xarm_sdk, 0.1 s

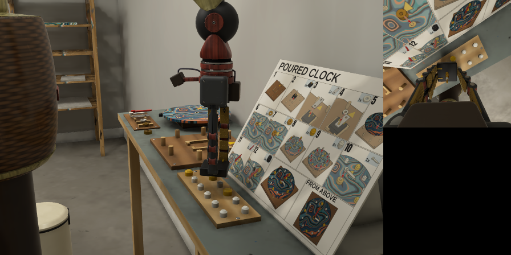R 502 -297 78, -1 -1 -100, -51 -86 1, 55. Base. Camera 200 -1029 369, 31 91 -27, 95 -32 -1
arm.set_servo_cartesian([502.2, -296.8, 78.4, 179.5, 0.1, -30.8])
arm.set_gripper_position(353)
base.move(0.0, 0.0, 0.0)

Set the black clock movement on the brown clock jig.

arm.set_servo_cartesian([513.3, -253.4, 80.6, 180.0, 0.4, -40.3])
arm.set_gripper_position(294)
base.move(0.0, 0.1, 0.0)
